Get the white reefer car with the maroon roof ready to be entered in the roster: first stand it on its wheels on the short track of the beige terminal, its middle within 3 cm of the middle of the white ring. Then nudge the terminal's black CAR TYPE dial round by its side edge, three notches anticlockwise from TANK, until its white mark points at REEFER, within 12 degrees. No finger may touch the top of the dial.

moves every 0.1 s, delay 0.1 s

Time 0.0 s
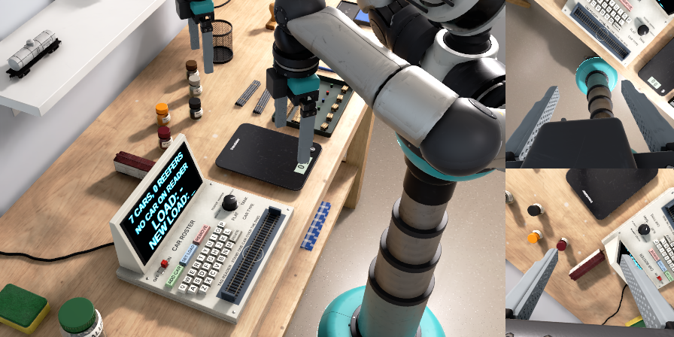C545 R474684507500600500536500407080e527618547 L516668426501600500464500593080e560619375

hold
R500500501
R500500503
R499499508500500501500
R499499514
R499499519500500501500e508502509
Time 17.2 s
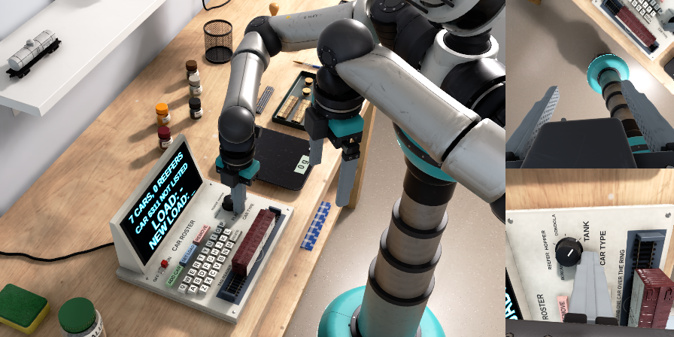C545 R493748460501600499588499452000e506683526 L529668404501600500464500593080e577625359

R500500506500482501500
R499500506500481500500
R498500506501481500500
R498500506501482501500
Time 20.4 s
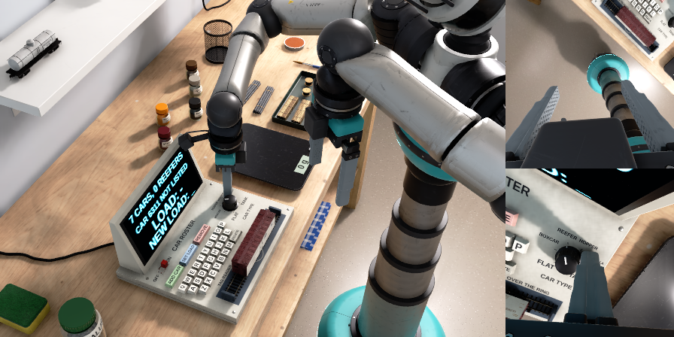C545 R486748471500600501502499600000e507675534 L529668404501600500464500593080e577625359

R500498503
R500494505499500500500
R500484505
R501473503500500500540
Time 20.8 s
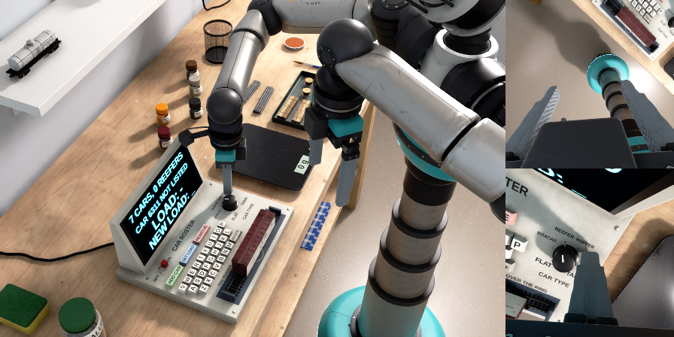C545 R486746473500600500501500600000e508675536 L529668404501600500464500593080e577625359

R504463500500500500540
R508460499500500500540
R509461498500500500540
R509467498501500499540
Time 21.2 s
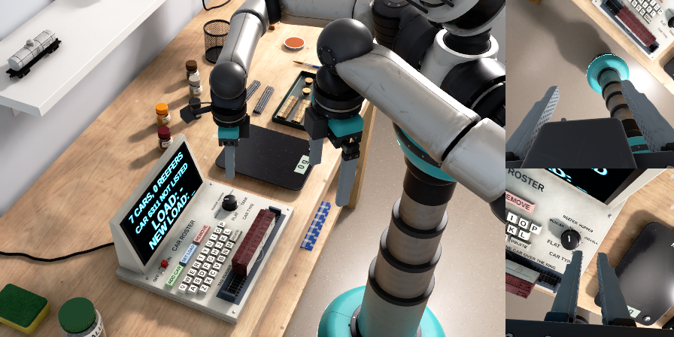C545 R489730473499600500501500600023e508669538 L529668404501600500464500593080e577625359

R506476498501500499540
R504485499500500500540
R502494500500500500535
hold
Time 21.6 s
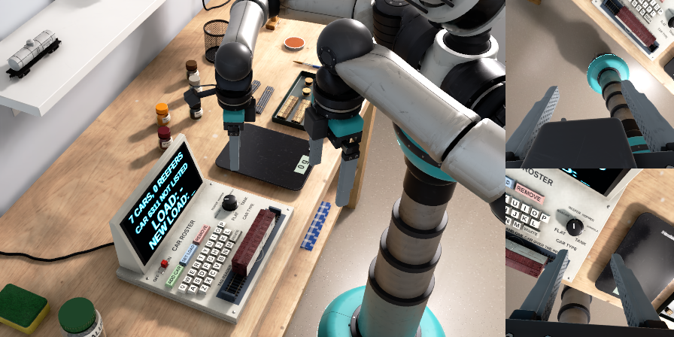C545 R491721472499600500502500600063e507665538 L529668404501600500464500593080e577625359

hold
hold
R500500500
hold
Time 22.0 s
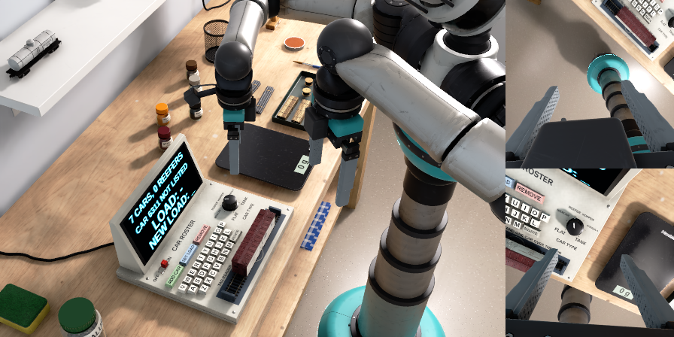C545 R491721472500600500502500600080e507665538 L529668404501600500464500593080e577625359

hold
hold
hold
hold
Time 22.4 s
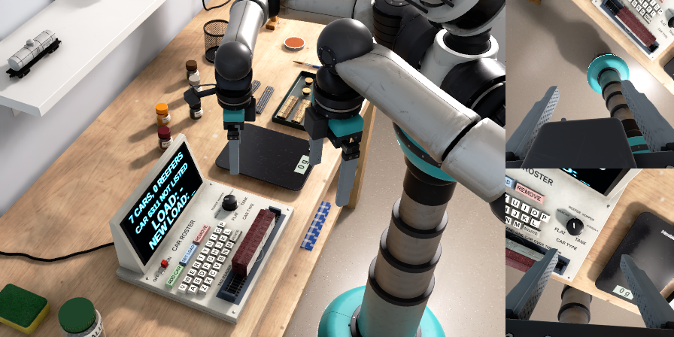C545 R491721472500600500502500600080e507665538 L529668404501600500464500593080e577625359

hold
hold
hold
hold
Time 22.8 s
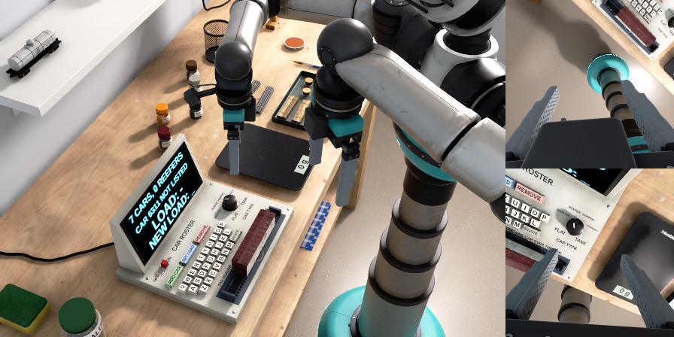C545 R491721472500600500502500600080e507665538 L529668404501600500464500593080e577625359

done
